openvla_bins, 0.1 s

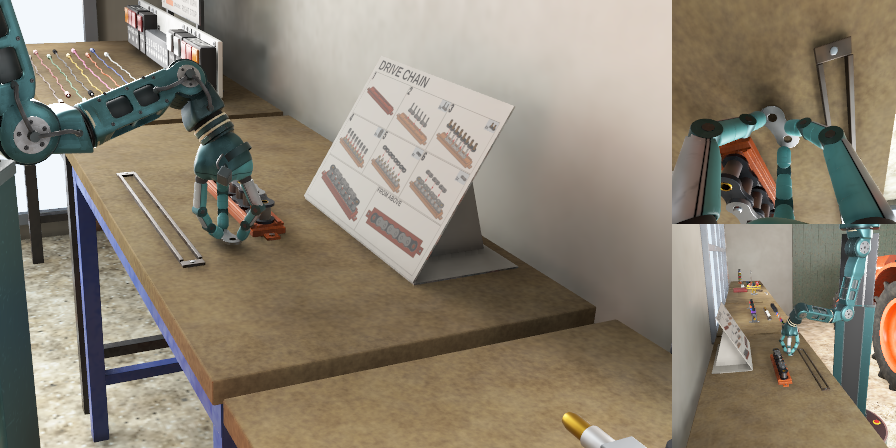R -184 8 1444, -4 93 36, -93 -17 34, 35, tips 0 -33 151, 8 5 151, -30 17 152. Base. Camera 551, 4 -93 -35

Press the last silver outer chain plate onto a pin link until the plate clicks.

128 123 126 128 128 128 34 128 128 128 128 128 128 128 128 128 128 128 128
